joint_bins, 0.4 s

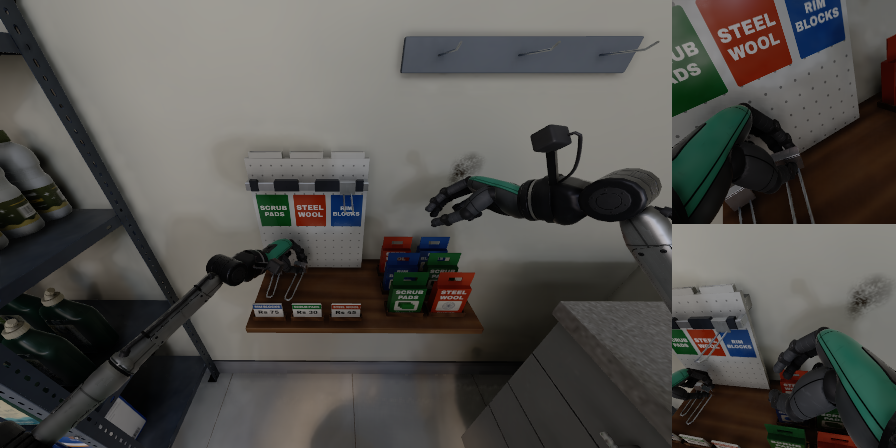R joints 38 46 -4 118 64 -70 52, 557 -192 291, 20 69 -69, 98 -15 13, 20, tips 15 29 124, 24 64 125, 7 64 125, -10 40 66, -21 39 60. L joints 43 32 -36 88 48 -35 17, 661 101 66, 28 -44 -85, -90 20 -40, 8, tips 15 -34 124, 23 -57 125, 6 -57 124, -10 -40 61, -21 -40 55. Torso joints 197. Base. Head 0 22. Camera 176 0 515, 84 0 -54, 0 -100 0

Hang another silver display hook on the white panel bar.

128 128 128 128 128 128 128 54 128 128 128 128 128 128 128 128 128 128 128 128 128 128 128 121 116 149 177 53 89 191 0 128 128 128 128 128 128 128 127 129 128 128 126 128 128 127 128 128 128 128 128 128
